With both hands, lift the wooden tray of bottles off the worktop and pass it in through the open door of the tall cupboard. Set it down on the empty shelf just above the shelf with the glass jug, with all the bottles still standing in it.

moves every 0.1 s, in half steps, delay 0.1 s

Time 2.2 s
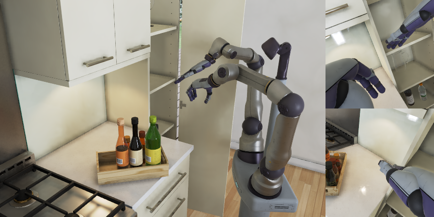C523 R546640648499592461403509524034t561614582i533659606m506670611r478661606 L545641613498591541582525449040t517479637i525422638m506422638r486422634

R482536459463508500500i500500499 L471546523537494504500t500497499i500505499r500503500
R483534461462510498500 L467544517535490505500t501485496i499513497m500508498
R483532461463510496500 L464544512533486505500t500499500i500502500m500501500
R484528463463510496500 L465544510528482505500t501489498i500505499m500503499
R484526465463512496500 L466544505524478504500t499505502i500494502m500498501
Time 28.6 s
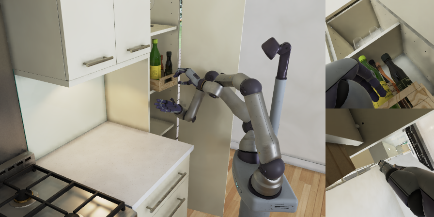C523 R514659672515411456425519436034t561614582i534659605m505670611r478661606 L525638693427541555533591476028t516471637i524427638m505427638r486426634

hold
hold
hold
hold
hold
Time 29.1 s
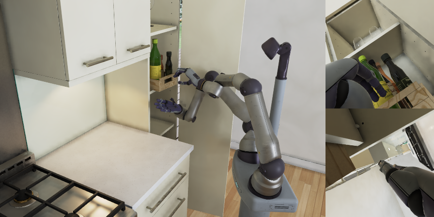C523 R514659672515411456425519436034t561614582i534659605m505670611r478661606 L525638693427541554533591475028t516471637i524427638m506427638r486426634

hold
hold
hold
hold
hold
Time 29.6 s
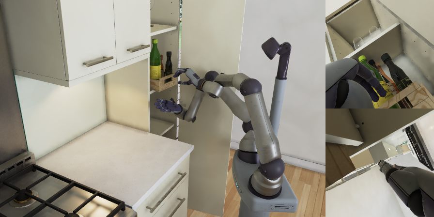C523 R514659672515411456425519436034t561614582i534659605m506670611r478661606 L525638693427541554533591475028t516471637i524427638m505427638r486426634

done
